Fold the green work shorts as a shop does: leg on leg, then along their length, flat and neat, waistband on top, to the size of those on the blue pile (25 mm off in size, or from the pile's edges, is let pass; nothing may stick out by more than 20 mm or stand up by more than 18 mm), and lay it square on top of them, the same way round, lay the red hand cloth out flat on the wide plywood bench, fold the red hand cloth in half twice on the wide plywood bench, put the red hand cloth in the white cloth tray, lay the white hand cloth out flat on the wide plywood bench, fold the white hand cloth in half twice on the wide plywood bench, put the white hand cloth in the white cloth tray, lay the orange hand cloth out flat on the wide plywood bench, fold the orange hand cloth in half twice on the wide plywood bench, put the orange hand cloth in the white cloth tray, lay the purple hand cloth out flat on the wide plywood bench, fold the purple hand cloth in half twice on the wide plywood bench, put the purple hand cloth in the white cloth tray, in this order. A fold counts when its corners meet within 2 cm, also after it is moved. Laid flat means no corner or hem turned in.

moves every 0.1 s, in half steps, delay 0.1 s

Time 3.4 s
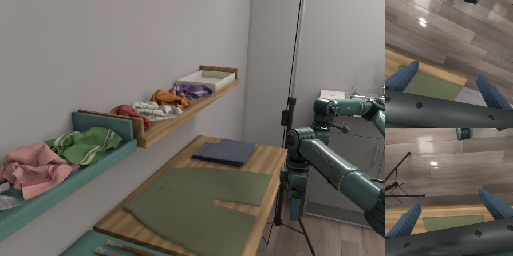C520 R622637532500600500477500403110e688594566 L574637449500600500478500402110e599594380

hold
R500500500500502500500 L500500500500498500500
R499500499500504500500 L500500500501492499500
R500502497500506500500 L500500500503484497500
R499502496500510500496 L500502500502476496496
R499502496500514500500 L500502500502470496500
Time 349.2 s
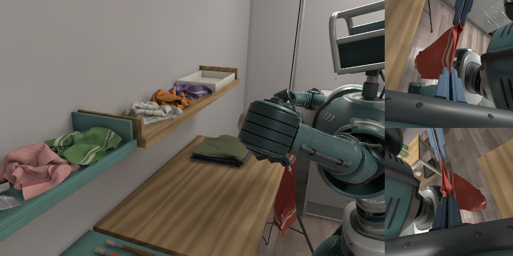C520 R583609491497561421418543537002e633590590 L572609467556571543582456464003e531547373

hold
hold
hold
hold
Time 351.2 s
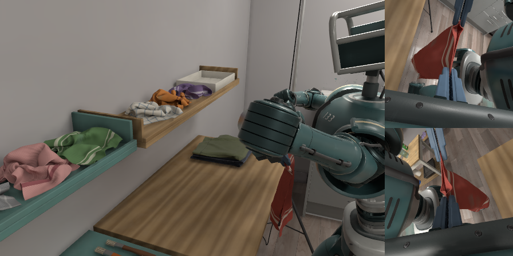C520 R583609491497561421418543537002e633590590 L572609467556571543582456464003e531547373

R500510500 L499508499
R501520501 L500518497
R501534501499500499500 L501534499
R503548503 L501548499
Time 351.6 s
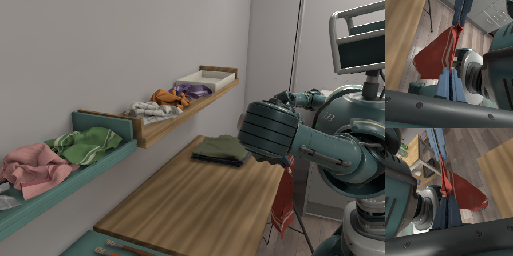C520 R583611491497561421418543537002e633591590 L572611467557571542582456464003e531548373

R503556503 L501554499
R501556501500500500500 L501556499
R503558503 L501556499
R503558503 L500554500e481532515
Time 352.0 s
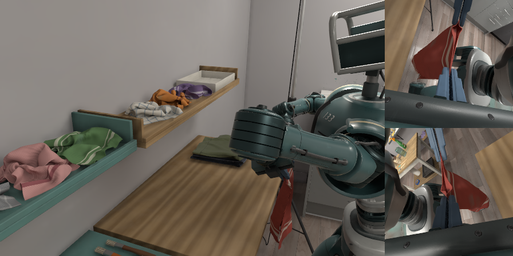C520 R584622491497560420418544536002e636595590 L573622467557571542582456464003e527552377

R501556501 L497554500e481540512
R499556501501500501500 L497556500500500503500e481542509
R497560503503500503500 L497558500498500504500e483546511
R497560503504500504500 L496560501500500506500e485548511
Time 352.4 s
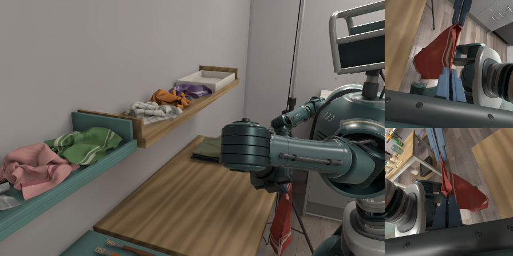C520 R584634491497560420418544536002e638599589 L573635467556571542582457463003e523560381

R496560504503500506500 L491558503500500506500e488552508
R493558504 L490556504500500506500e490552504
R491552505503500503500 L490550504500500506500e493546501
R488544508505500506500 L487542504501500507500e497538503
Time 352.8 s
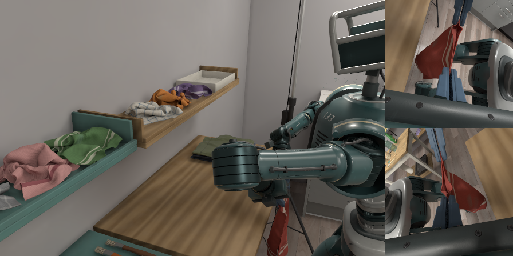C520 R582647492494561421416540537002e639604587 L571648468554573542584460463003e520571383

R483534511504500510500 L481532506501502510500e496518507
R476526512504500513500 L474524510502502514500e497514506
R466524516505500514500 L464520517502500517500e497516503
R455520520505500514500 L454518521502500517500e497512508
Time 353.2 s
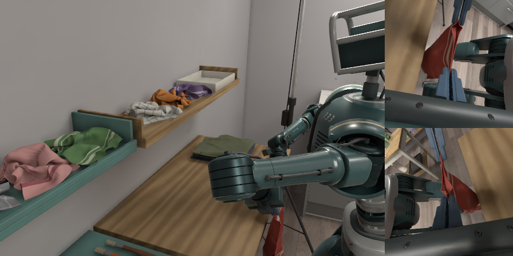C520 R579655494490562422414533538002e638607586 L567655469548577542586467462003e519577384

R448516524504502516500 L448516521502500514500e495500513
R447512525504502516500 L447514522504500516500
R451508524505500514500 L450508522504502516500
R453504522504500513500 L451504521502500514500
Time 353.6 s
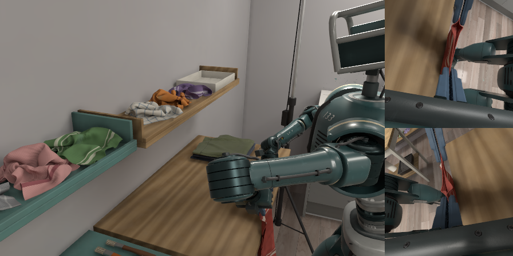C520 R568659498483563424411522539002e635608585 L557659474539581543589478461003e518578387

R455500520502502511500 L453500520502500511500
R455498520504502510500 L454498518504500510500
R454498521504500510500 L454498518503500509500
R454500521503500509500 L453498520501500510500
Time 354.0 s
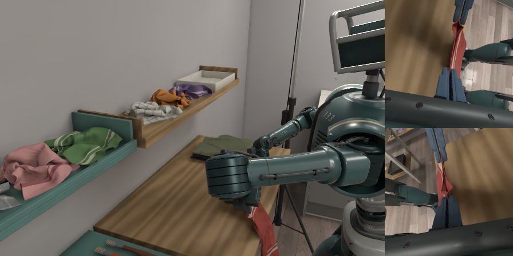C520 R558659503477563426409513540002e631610584 L546659479532583545591487460003e517578389

R454500521503500509500 L454498521501500510500
R454498521503500509500 L453498520503500509500
R454498521503502509500 L454498518504500510500e498498513
R454496521502502511500e479500498 L455498520504500510500e497492514
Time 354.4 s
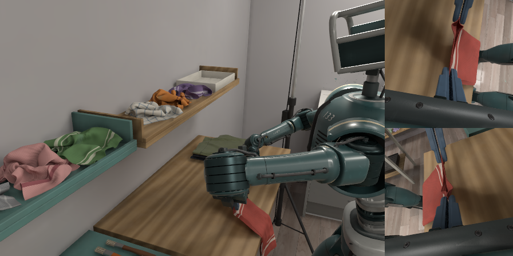C520 R547659507473563427408507540002e627611583 L536659483526585546591493460003e517578391

R454496521502500511500 L455496520503500509500
R455496520503500509500 L454496518503500509500
R457498518504500507500 L454498518501500510500
R458498520503500509500 L457496518501498510500
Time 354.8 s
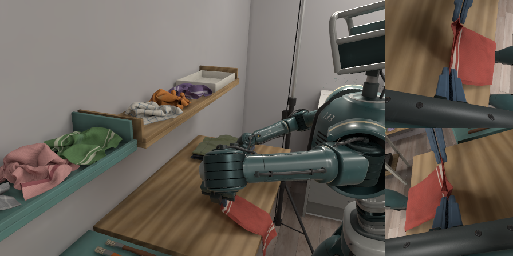C520 R537658512468561428408499540002e622612582 L526659487521585548591500460003e516578394

R458498520503500509500 L458494520503498509500
R460496518503500506500 L457494518501500507500
R460494518503502506500 L457496516501500507500
R460494518504502507500 L458494517501500507500
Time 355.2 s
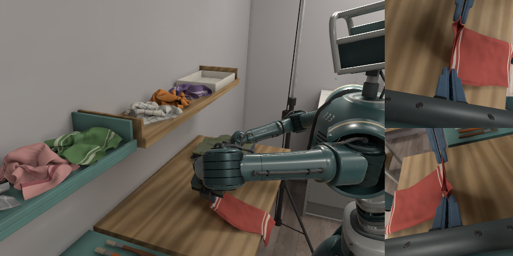C520 R528658516465561429408494540002e617613580 L517658491515586548591506460003e516578397

R460494518504500507500 L460492518501500507500
R460492518503500506500 L460492518501500507500
R458492520503500506500 L458492517501498507500
R460492518504500507500 L460492516501498507500
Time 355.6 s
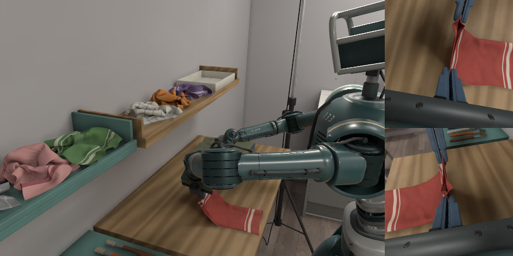C520 R519656520462561430409488540002e612614578 L507656496511586549591511460003e515579401

R461492517504500507500 L460490516503500509500
R461490517503502506500 L461490517501500510500
R463490516503502506500 L463490516500500508500
R468492516503500506500 L466490516501500507500
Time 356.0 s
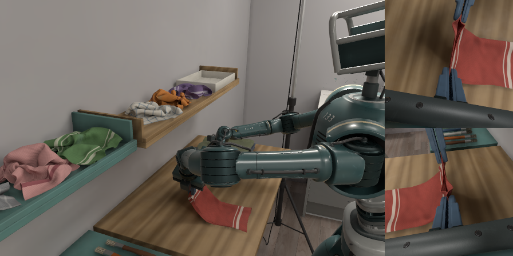C520 R510654524459560432410483540002e606614575 L499654499505587550590517461003e515580405

R476494512 L474494510
R483494508503500503500 L484496507
L491498503
L499500501500500503500
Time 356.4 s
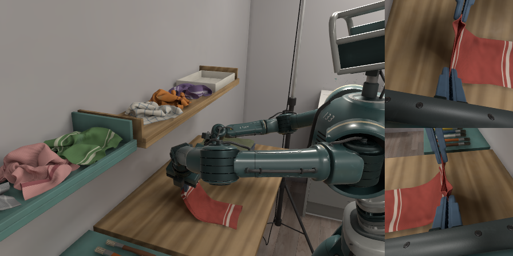C520 R504652526457560432410480539002e602613573 L493653502503586550590520461003e515581407

hold
hold
R506500497503498503500 L506498497e499490499
R514500495505496506500 L513498493e499486493
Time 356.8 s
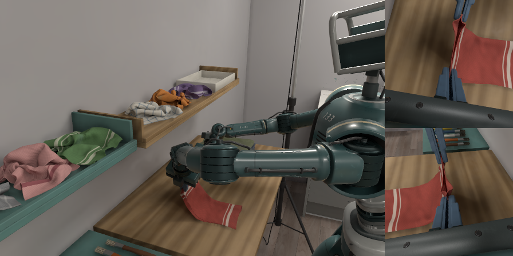C520 R504652527457560433410479539002e602613574 L493653502502586550590521461003e515580408

R526500492510492507500 L523498489498498504500
R533500488514488512500 L533500486498498507500
R537500487515484513500 L537500484498500507500
R539500486516484515500 L537498484498500507500
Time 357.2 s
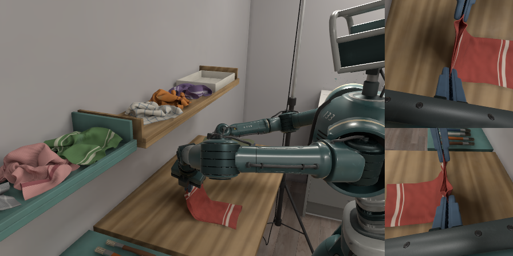C520 R509652525457562434410471532002e606612576 L498653500499587550589523461003e515576406

R536502486518484513500 L534500484498498507500
R534502487518482513500 L534500484498498507500
R532504487519480515500 L533502486498498507500
R530506488519478515500 L532504487498498507500e503480500
